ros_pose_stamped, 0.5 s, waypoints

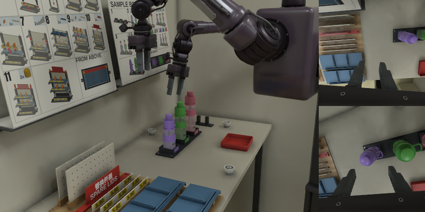R 557 -36 274, 8 21 -97, 3 -98 -21, 64. L 517 202 423, 1 0 -100, 4 -100 0, 28. Base. Camera -309 1111 632, 61 -74 -28, -77 -63 -3
right_pose: {position: {x: 0.5568, y: -0.0359, z: 0.2737}, orientation: {x: -0.993, y: -0.010, z: -0.044, w: 0.106}}
right_gripper: {position: 0.0641}
left_pose: {position: {x: 0.5175, y: 0.2019, z: 0.4225}, orientation: {x: -1.000, y: -0.018, z: -0.004, w: 0.001}}
left_gripper: {position: 0.0283}
base: {forward: 0.0000, left: 0.0000, turn_left: 0.000}

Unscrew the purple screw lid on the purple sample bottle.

right_pose: {position: {x: 0.5528, y: 0.0113, z: 0.2202}, orientation: {x: -1.000, y: -0.010, z: -0.001, w: -0.001}}
left_pose: {position: {x: 0.5167, y: 0.2043, z: 0.4206}, orientation: {x: -1.000, y: -0.018, z: -0.003, w: -0.001}}
base: {forward: 0.0001, left: 0.0000, turn_left: 0.000}
